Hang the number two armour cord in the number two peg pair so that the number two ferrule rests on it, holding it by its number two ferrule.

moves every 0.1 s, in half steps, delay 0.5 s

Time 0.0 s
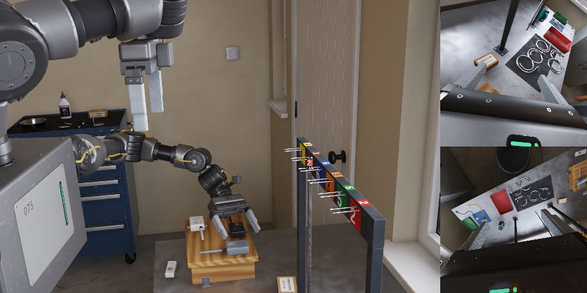C518 R468549434500600500508500600110e433512384 L507672560538554425417485447110e419615614

hold
R500500500500502500500
R502502502500504502500
R501502506501508504500
R502504511503512507495
R505504515502518511500
R506506518503522513497
R505506522503526513500
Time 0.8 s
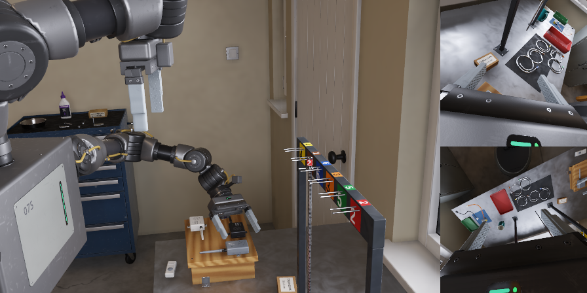C518 R468549434500600500509500600110e433512384 L507672560538554425417485447110e419615614

R507508526503530513497
R508508528505532515500
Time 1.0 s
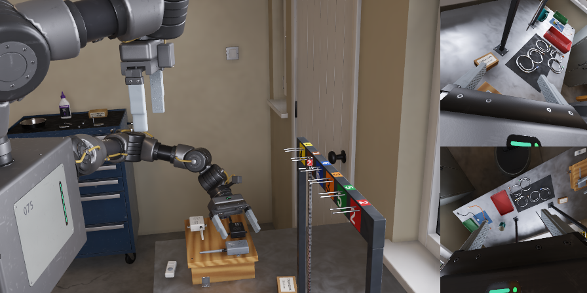C518 R468549435498600500511500599110e433512385 L507672560538554425417485447110e419615614

R510508529505534515496
R512508529505534515500
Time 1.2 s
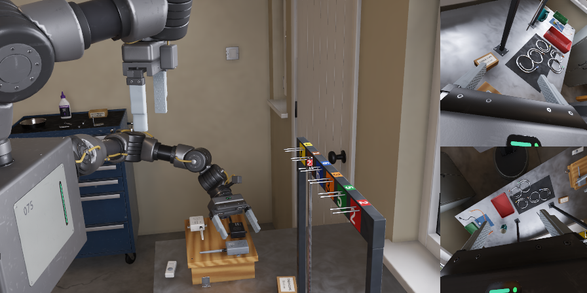C518 R468549437494600501518500598105e435513385 L507672560538554425417485447110e419615614

R513508532505534513497
R515508532505536513500
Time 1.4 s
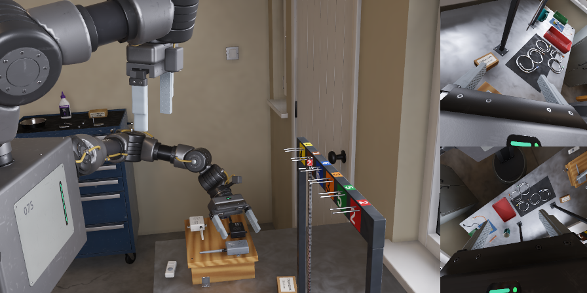C518 R469550439490599503527500596102e437514386 L508672560538554425417485447110e419615614

R517508533505536513496
R520508531504536511500
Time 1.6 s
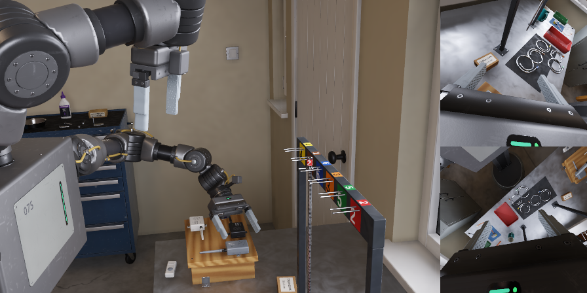C518 R470551442484599506539501592099e439515387 L507672560538554425417485447110e419615614

R522508531504536509497
R524508532504536509500
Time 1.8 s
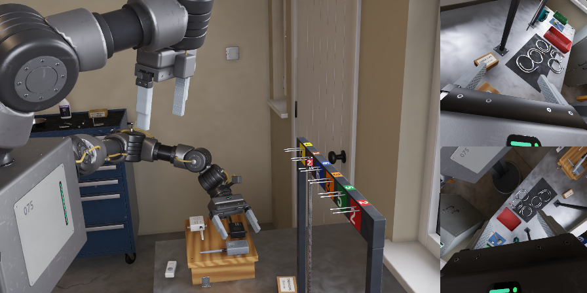C518 R471552445480597510550502586095e441516388 L507672560538554425417485447110e419615614

R524510530504536509497
R528510529504538509500
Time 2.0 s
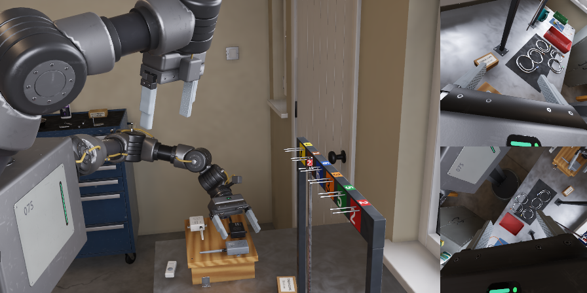C518 R473553449476596514561503579092e443517389 L507672560538554425417485447110e419615614

R530510529505538507496
R530510529505538505500
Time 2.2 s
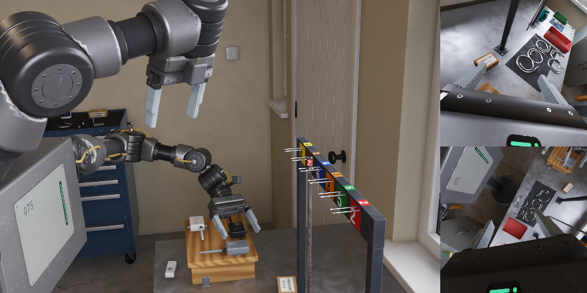C518 R475554452474595519571505570088e444518390 L507672560538554425417485447110e419615614

R531510527505538505497
R533510526503538505500
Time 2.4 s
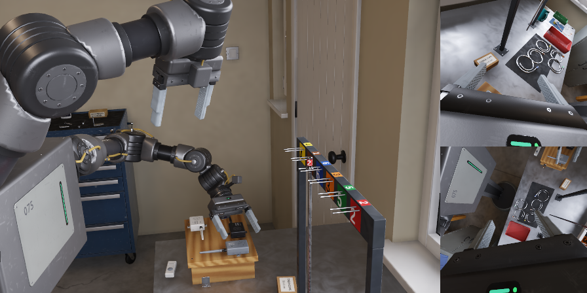C518 R478555456473593524580507560085e445519392 L507672560538554425417485447110e419615614

R535512526503538505496
R536512524503538503500
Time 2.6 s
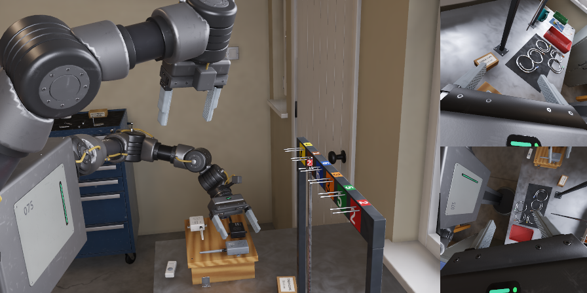C518 R481556459474592529587510548082e446520393 L507672560538554425417485447110e419615614

R538514521504538501497
R537512518502538500500
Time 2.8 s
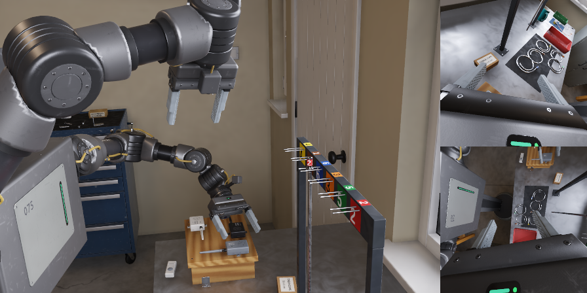C518 R484557462476591534593511535078e446519395 L508672560538554425417485447110e419615614

R539512519502538500496e485490511
R539512517502538500500e484490507
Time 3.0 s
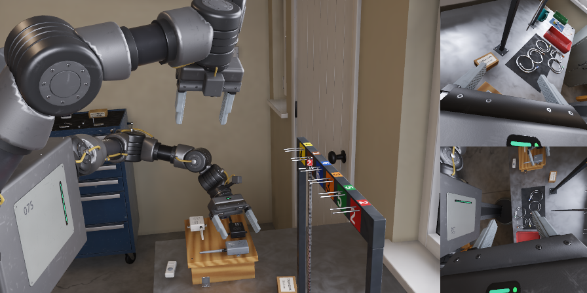C518 R488558465479590538597513522075e446519396 L507672560538554425417485447110e419615614

R542514513502540498497e488492510
R543516512500540498500e489494512
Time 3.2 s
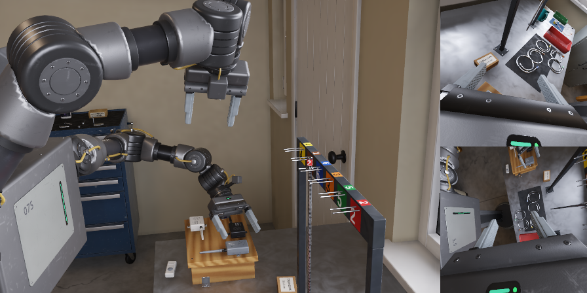C518 R492560468483589542599515508071e445519398 L508672560538554425417485447110e419615614

R541514509501538496496e491494512
R541512509501538496500e493496513
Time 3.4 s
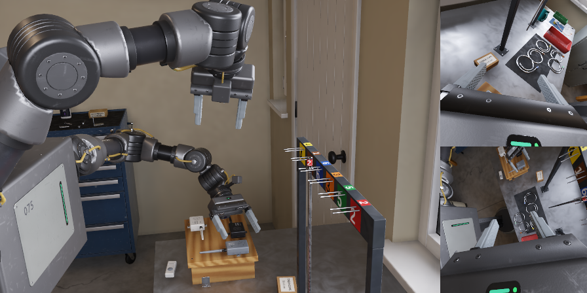C518 R496561470489589545599515494068e444518400 L508672560538554425417485447110e419615614

R542514505499538496497e497500516
R542514503499538494500e498502516
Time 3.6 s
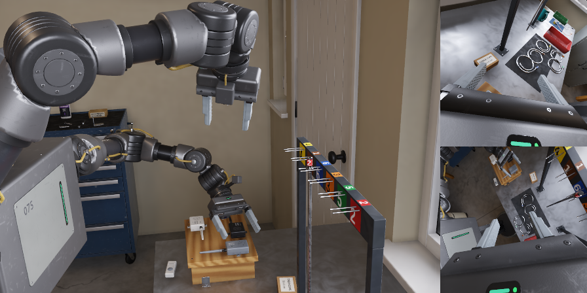C518 R501563472495589546597516480064e443518401 L507672560538554425417485447110e419615614

R543514501499538494496e500504518
R539512500497538493500e504504519
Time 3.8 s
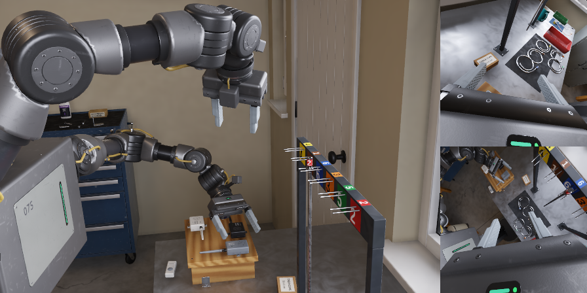C518 R505564473502588547593516466061e442517402 L507672560538554425417485447110e419615614

R540512497497538493497e505506522
R538514494498538491500e507508524
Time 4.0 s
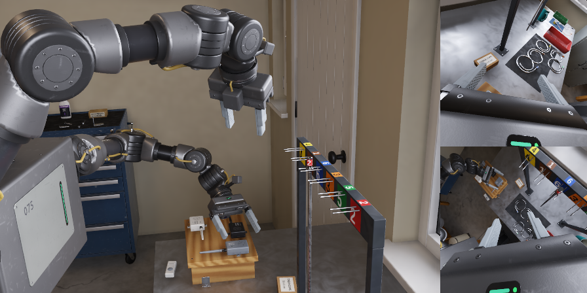C518 R510566474510588546587515453057e442517403 L507672560538554425417485447110e419615614

R539514492496538491497e508512526
R537510492496536491500e508514530
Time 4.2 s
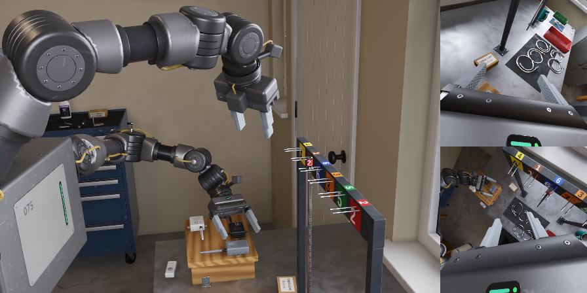C518 R515568475518588544580513441054e442517405 L507672560538554425417485447110e419615614

R535510491496534491500e507514532
R529510490496530491500e508514530
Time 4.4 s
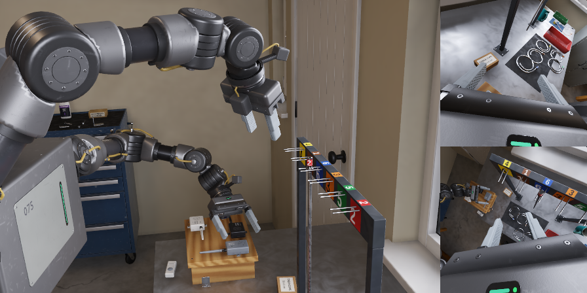C518 R519569475526588540570511430050e442518407 L508672560538554425417485447110e419615614

R523508491495524493496e508514526
R518504492497520493500e507514522
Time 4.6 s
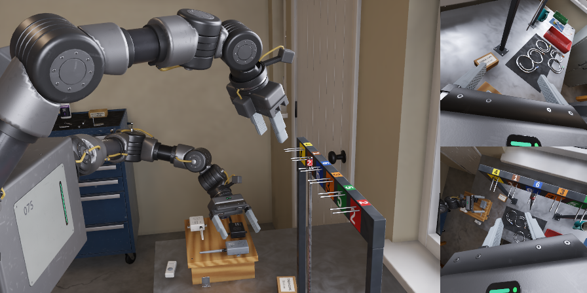C518 R524570474534587535560509421047e443519409 L507672560538554425417485447110e419615614

R513504495497516495500e504512517
R510502494499512496500e505508513
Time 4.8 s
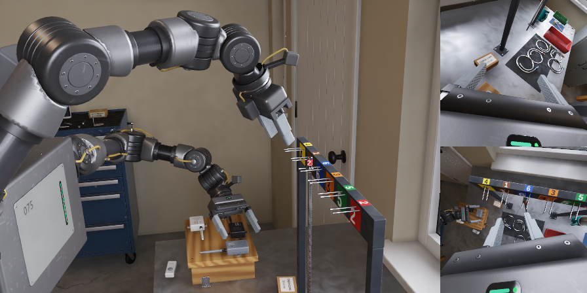C518 R528572473541587529549506413044e444520413 L507672560538554425417485447110e419615614

R505502497498506498500e505506507
R502502498
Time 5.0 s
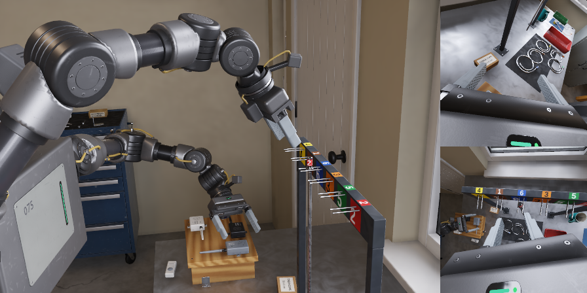C518 R531573472547586523539503408044e445522416 L508672560538554425417485447110e419615614

R502500498500502500500
hold
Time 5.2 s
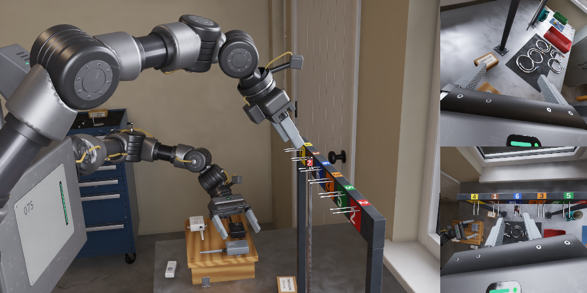C518 R533573471550585518532502405040e446523418 L507672560538554425417485447110e419615614

hold
hold
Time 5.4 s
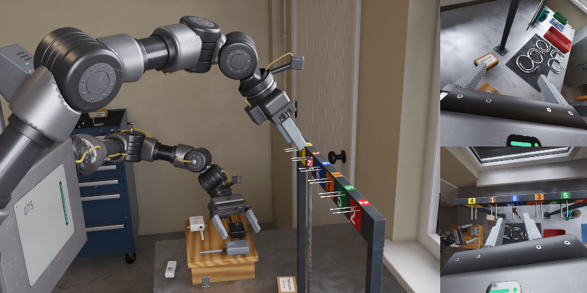C518 R534574471552584515527501404040e446524419 L507672560538554425417485447110e419615614

R502506500
R508512500
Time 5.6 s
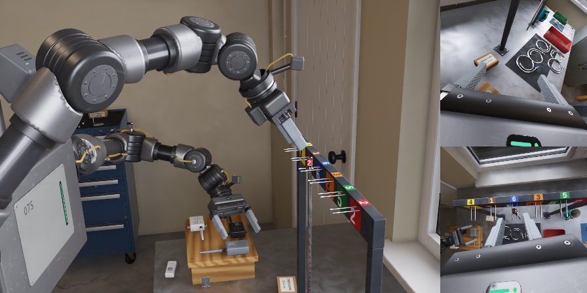C518 R535574471552584514526500404040e447525420 L507672560538554425417485447110e419615614

R516524502
R524534503e528528504
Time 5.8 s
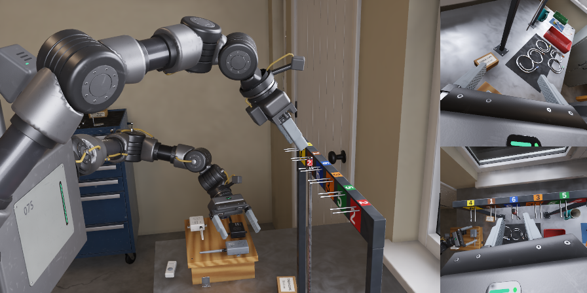C518 R535574470552584514525500403040e447525420 L507672560538554425417485447110e419615614

R523536505e530530505
R521532505e526528504
R516522503e520522504
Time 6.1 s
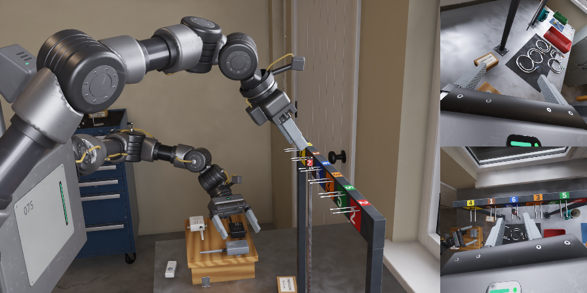C518 R535574470552584514525500403040e447525420 L507672560538554425417485447110e419615614

R508516502e514516503
R504508501e506508501
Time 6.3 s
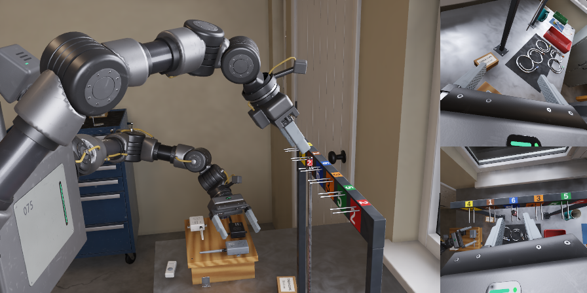C518 R537576471552584514525500403040e449527421 L507672560538554425417485447110e419615614

Re502504500
hold
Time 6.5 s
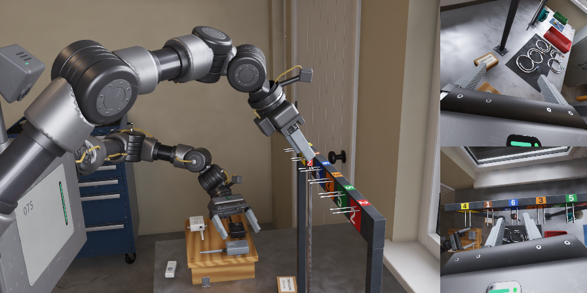C518 R539581471552584514525500403040e452530421 L507672560538554425417485447110e419615614

R498500500500500500460
hold
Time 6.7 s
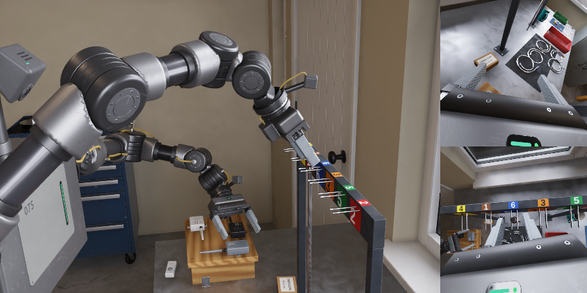C518 R541583472552584514525500403040e454533422 L508672560538554425417485447110e419615614

hold
hold
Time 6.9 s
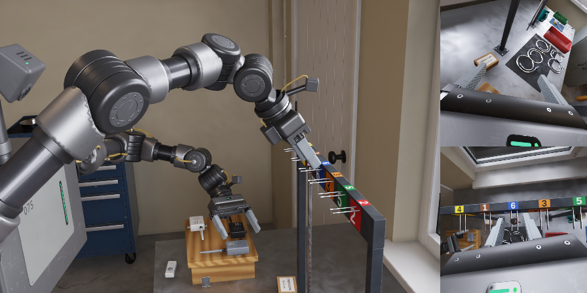C518 R542584472552584514526500403040e455534422 L507672560538554425417485447110e419615614

hold
hold
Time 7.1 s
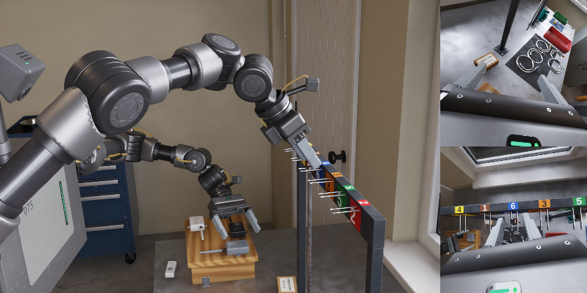C518 R542584472552584514526500403040e455534422 L507672560538554425417485447110e419615614

hold
hold
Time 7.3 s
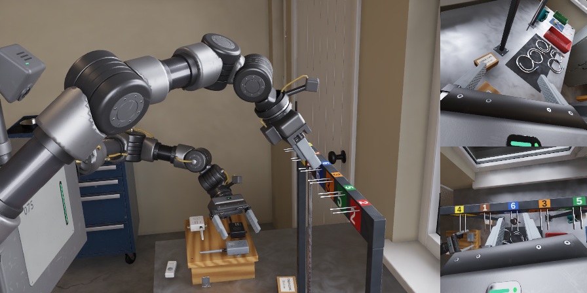C518 R542584472552584514526500403032e455534422 L508672560538554425417485447110e419615614

R500494498
R496488499
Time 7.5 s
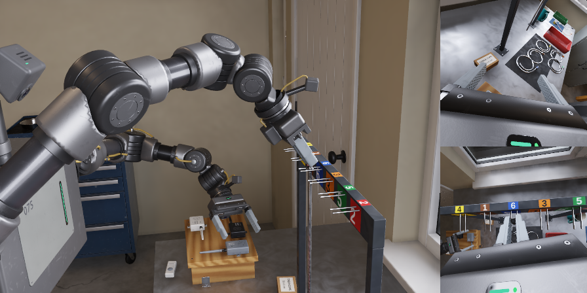C518 R542584472552584514526500403010e455534422 L507672560538554425417485447110e419615614

R484484498
R470486495
R459490493
R451496489
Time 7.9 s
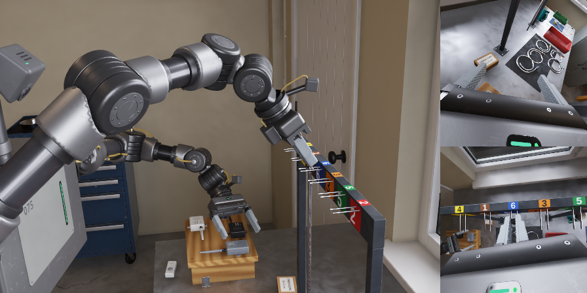C518 R542584472552584514526500403010e455534422 L507672560538554425417485447110e419615614

R457498480
R470498469
